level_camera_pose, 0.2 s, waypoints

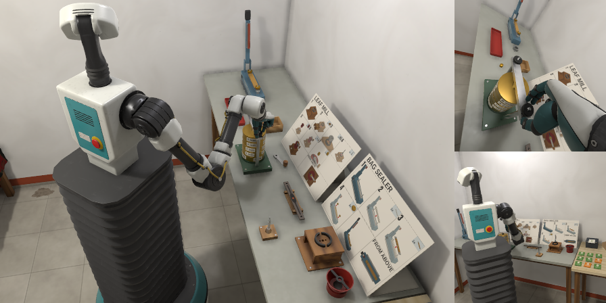R 134 996 1307, 1 100 -1, 44 1 90, 36, tips 15 21 124, 23 72 126, 6 72 125, -10 40 65, -22 39 59. Base. Camera 1215, 0 65 76, 100 0 0
R534749577501600499544501590036t500500500i500500500m500500500r500500500l500500500 B500500500

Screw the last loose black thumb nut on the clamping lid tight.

R533749577500600499496501600027t500504500i500494500m500495500r499500500
